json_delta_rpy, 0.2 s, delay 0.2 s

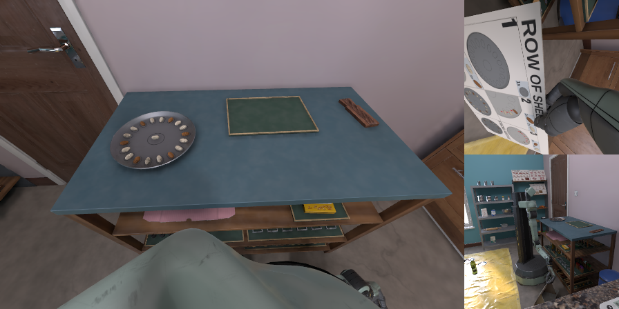R 527 -298 314, -9 -82 -56, 87 21 -44, 0, tips 21 49 148, 28 64 151, 6 65 149, -16 59 146. Base. Camera 75 63 1272, 37 53 -76, 82 -58 0

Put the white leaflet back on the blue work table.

{"arm": {"position": {"x": -0.1, "y": -0.1, "z": 17.3}}}
